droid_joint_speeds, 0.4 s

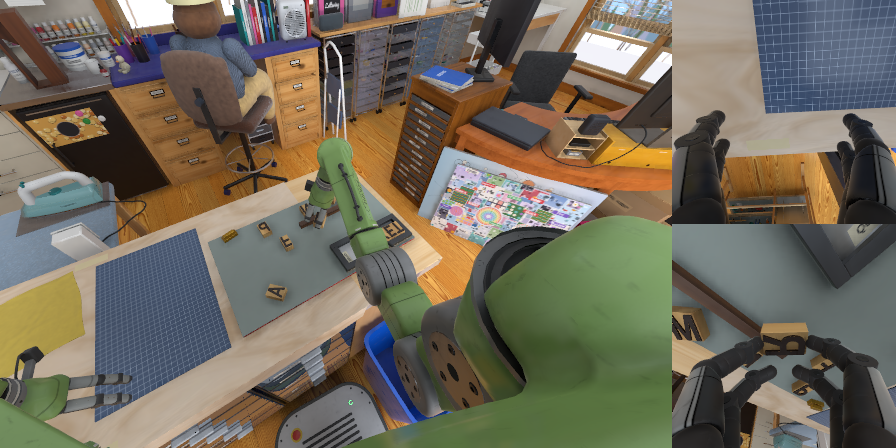R joints 7 5 63 42 59 -128 -100, 604 -204 87, 17 21 -96, -79 61 -1, 45, tips 18 -29 147, 18 32 147, -18 17 143, -18 -17 144. L joints 38 -41 91 66 67 -156 118, 342 403 90, 0 0 -100, 0 -100 0, 126, tips 18 74 147, 18 -74 147, -18 -74 147, -18 74 147. Torso joints 783. Base. Head -26 51. Camera 101 -33 703, 56 -27 -78, -44 -90 0

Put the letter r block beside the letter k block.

[0.48, -0.41, 0.36, 0.08, 0.66, -0.74, -0.87, 0.76, 0.000, 0.000, 0.000, 0.000, 0.000, 0.000, 0.000, 0.000, 0.000, 0.000, 0.000, 0.000, 0.00, 0.00, 0.00, 0.00, 0.00, 0.00, 0.00, 0.00, 0.000, 0.000, 0.000, 0.000, 0.000, 0.000, 0.000, 0.000, 0.000, 0.000, 0.000, 0.000, 0.000, 0.000, 0.000, 0.000, 0.00, 0.00]
